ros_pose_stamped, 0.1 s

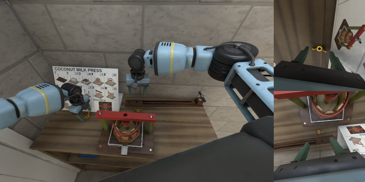R 532 -137 193, -1 0 -100, 21 98 0, 68. L 587 191 45, 0 1 -100, 85 -52 0, 68. Base. Head -16 45. Camera 144 -22 618, 68 -19 -71, -27 -96 0
right_pose: {position: {x: 0.5322, y: -0.1372, z: 0.1933}, orientation: {x: -0.105, y: -0.994, z: -0.002, w: 0.003}}
right_gripper: {position: 0.0678}
left_pose: {position: {x: 0.5871, y: 0.1909, z: 0.0450}, orientation: {x: -0.873, y: -0.488, z: -0.001, w: 0.003}}
left_gripper: {position: 0.0681}
base: {forward: 0.0000, left: 0.0000, turn_left: 0.000}
head: {pan: -0.278, tilt: 0.785}

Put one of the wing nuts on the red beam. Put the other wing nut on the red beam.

right_pose: {position: {x: 0.5406, y: -0.1437, z: 0.1373}, orientation: {x: -0.040, y: -0.999, z: -0.001, w: -0.001}}
left_pose: {position: {x: 0.5877, y: 0.1912, z: 0.0457}, orientation: {x: -0.873, y: -0.488, z: -0.001, w: 0.002}}
